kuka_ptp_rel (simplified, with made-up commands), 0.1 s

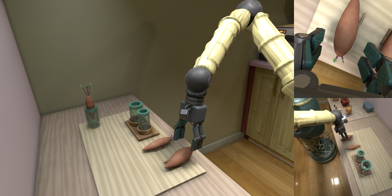R joints 155 44 38 135 119 53 17, 529 -155 92, 15 15 -98, 73 -68 1, 73. Torso joints 478. Camera 537 457 532, 20 -90 -39, -98 -18 -7

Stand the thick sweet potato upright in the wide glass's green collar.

PTP_REL {A1 -0.44, A2 -0.17, A3 -0.39, A4 0.26, A5 -0.81, A6 -0.74, A7 0.43}
GRIP(70.5)
